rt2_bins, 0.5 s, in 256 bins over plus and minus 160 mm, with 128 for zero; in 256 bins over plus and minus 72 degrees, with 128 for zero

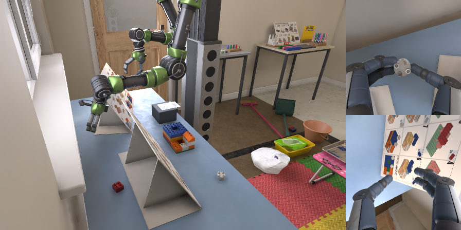R 270 -172 206, 53 10 -84, 84 -2 53, 46, tips 0 -32 146, 12 31 147, -12 32 147. L 575 227 97, 38 6 -92, -31 -93 -19, 24, tips 0 20 128, 12 -20 130, -12 -22 130. Base. Camera 629 1199 660, -38 -80 -47, -91 42 1

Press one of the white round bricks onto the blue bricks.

0 128 128 128 128 128 128 162 128 128 128 128 128 128 128 128 128 86 135 169 157 118 85 237 128 128 128 128 128 128 128 128 128 128 128 128
